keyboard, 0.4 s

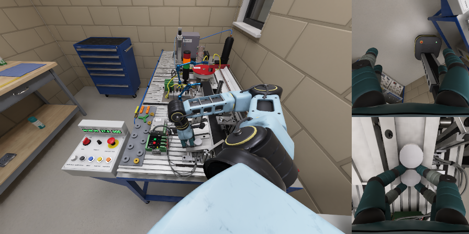R 71 512 320, 31 95 -2, -5 0 -100, 16, tips 19 -15 131, 19 17 131, -19 15 130, -19 -14 130. L -444 269 -68, 0 100 0, 70 0 72, 112, tips 19 66 131, 19 -66 131, -19 -66 131, -19 66 131. Base. Head -46 46. Camera 573, 0 72 70, 100 0 0

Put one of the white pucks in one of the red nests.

R> a17 r59 w4 x15
